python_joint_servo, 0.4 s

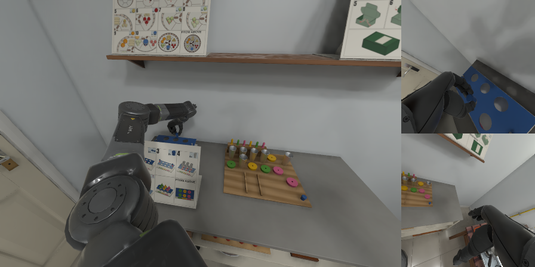R joints 126 50 -63 104 96 -115 55, 352 -233 587, 0 0 -100, 100 0 0, 96, tips 15 -12 123, 21 106 124, 4 106 125, -13 107 122, -28 104 102. L joints 95 72 -114 62 65 -84 110, 380 711 159, 0 0 -100, 42 -91 0, 14, tips 16 -32 124, 23 -61 125, 7 -61 125, -10 -43 56, -22 -42 51. Torso joints 394. Base. Head 50 35. Camera 47 70 663, 52 63 -58, 77 -64 0
right.servo_j([2.196, 0.872, -1.105, 1.809, 1.676, -2.008, 0.960])
right.gripper.move(0.096)
right.move_thumb(0.015, -0.012, 0.123)
right.move_index(0.021, 0.106, 0.124)
right.move_middle(0.004, 0.106, 0.125)
right.move_ring(-0.013, 0.107, 0.122)
right.move_little(-0.028, 0.104, 0.102)
left.servo_j([1.652, 1.259, -1.987, 1.083, 1.128, -1.474, 1.926])
left.gripper.move(0.014)
left.move_thumb(0.016, -0.032, 0.124)
left.move_index(0.023, -0.061, 0.125)
left.move_middle(0.007, -0.061, 0.125)
left.move_ring(-0.010, -0.043, 0.056)
left.move_little(-0.022, -0.042, 0.051)
torso.move(0.394)
base.move(0.000, 0.000, 0.000)
head.move(0.880, 0.620)

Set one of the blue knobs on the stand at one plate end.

right.servo_j([2.192, 0.877, -1.105, 1.817, 1.676, -2.005, 0.963])
left.servo_j([1.626, 1.426, -1.966, 1.003, 1.091, -1.267, 1.647])
left.gripper.move(0.000)
left.move_thumb(0.016, -0.045, 0.120)
left.move_index(0.023, -0.057, 0.124)
left.move_middle(0.006, -0.054, 0.122)
left.move_ring(-0.010, -0.043, 0.055)
left.move_little(-0.021, -0.042, 0.051)
torso.move(0.396)
